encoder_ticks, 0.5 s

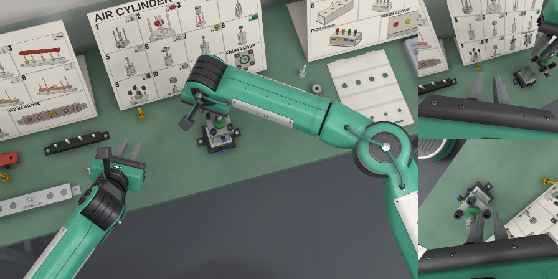R joints 97 -1 -102 50 -77 85 -93, 724 50 156, 0 1 -100, 59 80 0, 19. L joints 86 62 -91 111 -122 36 35, 684 245 190, 72 -40 -57, -49 -87 -1, 19. Torso joints 590. Camera 291 169 1373, 29 -8 -95, -28 -96 0
3150,2037,889,2622,1172,3012,985,19,3025,2755,1014,3316,655,2461,2447,19,590

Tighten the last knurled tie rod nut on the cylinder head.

3129,2046,917,2635,1134,3018,373,19,3025,2755,1014,3316,655,2461,2448,19,591
